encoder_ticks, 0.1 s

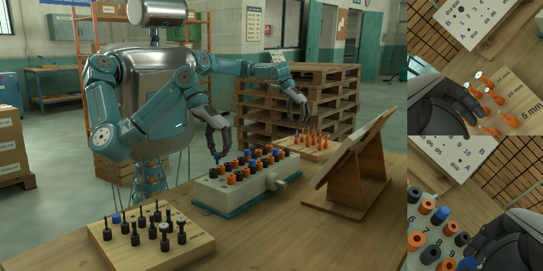R joints 54 25 -36 117 24 -108 45, 532 -160 942, 0 0 -100, 100 -4 0, 12, tips 15 33 123, 23 60 125, 6 61 125. L joints 35 81 -26 114 67 -59 26, 490 404 924, 0 0 -100, -99 10 0, 29, tips 15 -25 124, 23 -68 125, 6 -69 126. Torso joints 256. Base. Camera 1075 -812 1238, -65 71 -28, 74 67 -2
2664,2327,1644,3375,2325,822,2557,12,15,33,123,23,60,125,6,61,125,2446,2969,1749,3349,2810,1378,2348,29,15,-25,124,23,-68,125,6,-69,126,256,0,0,2048

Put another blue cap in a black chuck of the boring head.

2663,2315,1633,3365,2314,836,2559,0,16,47,119,22,54,123,6,53,121,2372,3077,1740,3304,2912,1516,2271,29,14,-24,124,24,-68,125,6,-69,126,256,0,0,2048
